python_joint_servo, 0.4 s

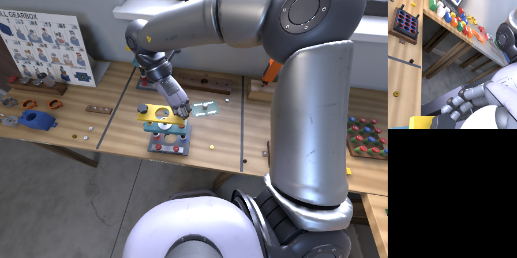R joints 135 2 49 89 155 98 22, 374 8 233, 2 1 -100, -84 -55 -2, 25, tips 12 19 104, 20 56 105, 5 57 105, -8 36 47. Torso joints 812. Base. Head -6 63. Camera 113 -7 614, 45 -5 -89, -10 -99 0
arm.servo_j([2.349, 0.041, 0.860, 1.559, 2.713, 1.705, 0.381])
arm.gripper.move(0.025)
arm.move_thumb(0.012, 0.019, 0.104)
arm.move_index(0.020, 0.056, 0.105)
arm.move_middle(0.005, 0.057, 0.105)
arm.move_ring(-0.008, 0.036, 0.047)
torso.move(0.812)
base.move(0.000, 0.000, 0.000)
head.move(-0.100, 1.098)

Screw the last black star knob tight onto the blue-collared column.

arm.servo_j([2.142, 0.481, 1.090, 1.711, 2.714, 1.372, 1.452])
arm.gripper.move(0.011)
arm.move_thumb(0.014, 0.033, 0.101)
arm.move_index(0.019, 0.049, 0.104)
arm.move_middle(0.005, 0.051, 0.103)
head.move(-0.099, 1.096)
